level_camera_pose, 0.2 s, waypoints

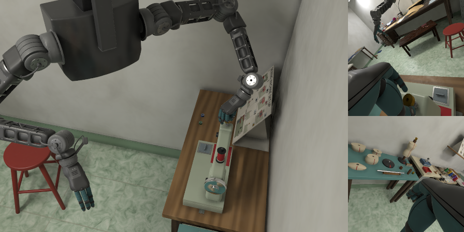R -315 1086 736, 0 100 0, 52 0 -86, 96, tips 15 -12 123, 21 106 124, 4 106 125, -13 107 122. L 260 1082 1136, 1 100 -3, 87 1 49, 21, tips 15 -21 124, 15 -72 125, 6 -43 73, -10 -40 65. Base. Camera 1355, 1 68 73, 100 -2 0
R421771434500600500552500414096t500500500i500500500m500500500r500500500 L565770534501600497587501549021t500500500i500500500m500500500r500500500 B500500500

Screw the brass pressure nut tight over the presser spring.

L566770534502600497559502581021t500499500i500501500
